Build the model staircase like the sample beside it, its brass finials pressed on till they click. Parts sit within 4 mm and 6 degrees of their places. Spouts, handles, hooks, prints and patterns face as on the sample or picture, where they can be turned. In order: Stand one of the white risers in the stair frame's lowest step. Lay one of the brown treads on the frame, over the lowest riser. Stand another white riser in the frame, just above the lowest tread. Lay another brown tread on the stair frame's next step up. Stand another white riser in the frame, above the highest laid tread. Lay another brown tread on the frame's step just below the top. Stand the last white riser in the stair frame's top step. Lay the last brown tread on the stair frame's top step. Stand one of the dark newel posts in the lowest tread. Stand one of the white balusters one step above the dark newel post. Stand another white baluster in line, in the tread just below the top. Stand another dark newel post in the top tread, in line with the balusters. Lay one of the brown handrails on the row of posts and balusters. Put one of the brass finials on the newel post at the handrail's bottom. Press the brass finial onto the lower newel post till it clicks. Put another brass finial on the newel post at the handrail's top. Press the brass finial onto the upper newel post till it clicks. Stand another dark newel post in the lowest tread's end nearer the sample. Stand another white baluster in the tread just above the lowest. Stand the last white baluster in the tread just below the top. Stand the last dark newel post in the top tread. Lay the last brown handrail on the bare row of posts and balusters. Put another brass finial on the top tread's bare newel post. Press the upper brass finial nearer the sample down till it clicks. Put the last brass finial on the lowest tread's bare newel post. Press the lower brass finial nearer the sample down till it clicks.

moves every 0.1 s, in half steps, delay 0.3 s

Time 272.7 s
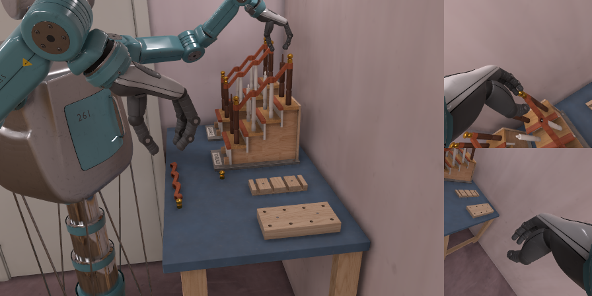C525 R479557386505600505591493541026t515527624i524567626m507567626e399548390 L550563596510599501401510486032t515477624i523430625m507430626e470562617

L502548452500510503500
L500528463
L498514475500502500500
L498506487
hold
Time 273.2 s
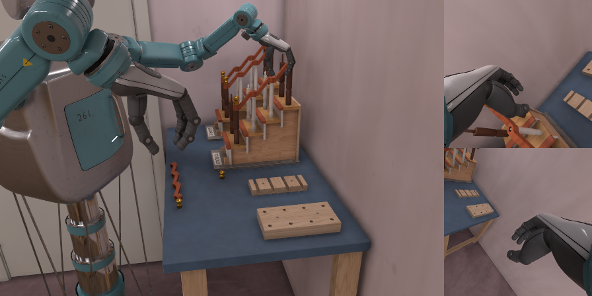C525 R479557386505600505591493541026t515527624i524567626m507567626e399548390 L550581581506600501401506509032t515477624i523430625m507430626e469571616

hold
hold
R500496500 L502494501
R500484500e509494505 L502482501e501488496
R499466502e516486509 L500466500e501478490
